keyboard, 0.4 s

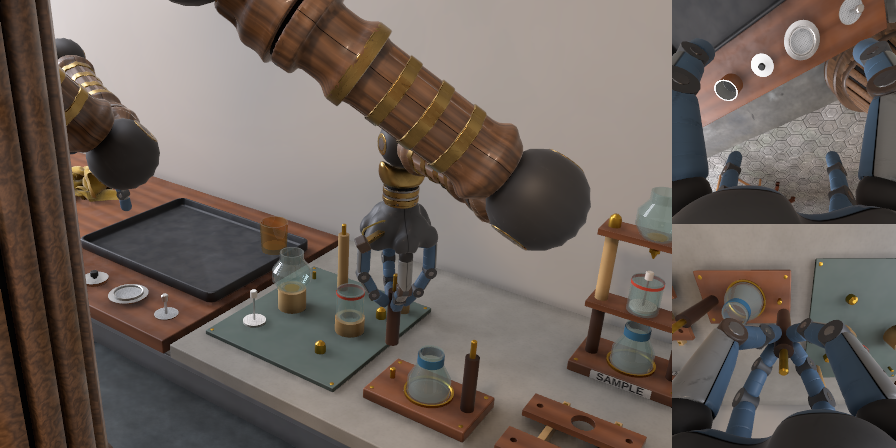R 114 649 1145, 0 100 1, -15 -1 99, 17, tips 0 -18 178, 17 0 178, 1 19 178, -19 0 178. L -521 597 1457, 0 100 0, 94 0 -35, 195, tips 0 110 179, 110 0 179, 0 -110 179, -110 0 179. Base. Camera 1592, 1 41 91, 100 -2 0

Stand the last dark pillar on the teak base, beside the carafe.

R> d4 f32 s7 x15
